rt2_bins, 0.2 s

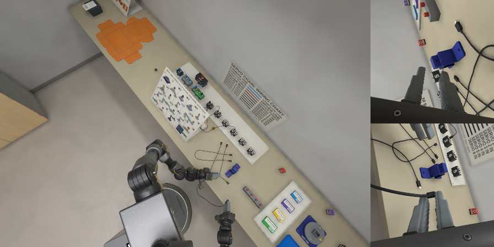R 463 -68 932, 59 66 -46, 54 9 83, 12. L 500 122 895, 87 -38 -31, -10 47 -88, 24. Base. Camera 170 166 2284, 19 27 -94, 91 -42 6

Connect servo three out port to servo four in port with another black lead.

0 119 99 132 122 153 121 255 130 119 124 155 125 126 200 128 128 128
